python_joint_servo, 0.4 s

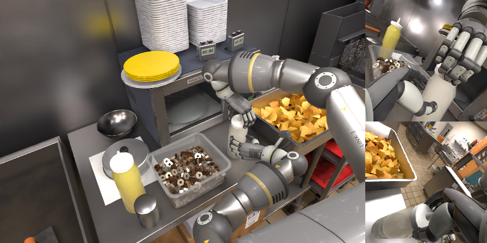R joints 135 20 -133 60 125 -115 172, 638 -244 214, 2 0 -100, -84 -54 -2, 49, tips 13 8 104, 18 69 105, 4 69 105, -10 63 102, -24 65 92. L joints 78 -21 -82 73 -19 -106 164, 617 -242 148, 87 -39 -30, -41 -91 0, 40, tips 13 -18 104, 17 -73 105, 3 -67 105, -10 -66 102, -23 -67 91. Torso joints 212. Camera 179 210 741, 69 -35 -64, -50 -86 -7
right.servo_j([2.356, 0.357, -2.328, 1.049, 2.178, -2.000, 3.001])
right.gripper.move(0.049)
right.move_thumb(0.013, 0.008, 0.104)
right.move_index(0.018, 0.069, 0.105)
right.move_middle(0.004, 0.069, 0.105)
right.move_ring(-0.010, 0.063, 0.102)
right.move_little(-0.024, 0.065, 0.092)
left.servo_j([1.357, -0.372, -1.434, 1.283, -0.335, -1.851, 2.865])
left.gripper.move(0.040)
left.move_thumb(0.013, -0.018, 0.104)
left.move_index(0.017, -0.073, 0.105)
left.move_middle(0.003, -0.067, 0.105)
left.move_ring(-0.010, -0.066, 0.102)
left.move_little(-0.023, -0.067, 0.091)
torso.move(0.212)

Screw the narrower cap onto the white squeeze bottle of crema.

right.servo_j([2.353, 0.355, -2.330, 1.050, 2.177, -2.007, 2.993])
right.gripper.move(0.034)
right.move_thumb(0.012, 0.045, 0.094)
right.move_index(0.016, 0.048, 0.101)
right.move_middle(0.004, 0.059, 0.103)
right.move_ring(-0.010, 0.060, 0.102)
right.move_little(-0.023, 0.064, 0.092)
left.servo_j([1.358, -0.372, -1.434, 1.279, -0.335, -1.845, 2.865])
left.gripper.move(0.043)
left.move_thumb(0.013, -0.016, 0.104)
left.move_index(0.017, -0.074, 0.105)
left.move_middle(0.002, -0.069, 0.105)
left.move_ring(-0.010, -0.068, 0.102)
left.move_little(-0.023, -0.069, 0.091)
